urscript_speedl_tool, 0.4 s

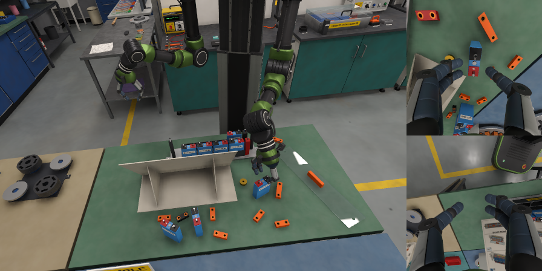R -386 594 924, 0 100 0, 100 0 3, 39, tips 0 -29 146, 12 27 147, -12 27 147. L 182 731 531, 0 100 0, 50 0 -87, 41, tips 0 29 145, 12 -29 147, -12 -28 147. Base. Camera 859, -5 69 73, 100 7 0

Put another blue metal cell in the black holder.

speedl(in_tool([0.000, 0.000, 0.000, 0.00, 0.00, 0.00]), a=5) # right
rq_move(177) # right
set_thumb([0.000, 0.000, 0.000]) # right
set_index([0.000, 0.000, 0.000]) # right
set_middle([0.000, 0.000, 0.000]) # right
speedl(in_tool([0.000, 0.001, 0.072, 0.00, 0.00, 0.00]), a=5) # left
rq_move(196) # left
set_thumb([0.000, -0.015, -0.002]) # left
set_index([0.000, 0.018, 0.000]) # left
set_middle([0.000, 0.018, 0.000]) # left
set_base([0.000, 0.000, 0.000])
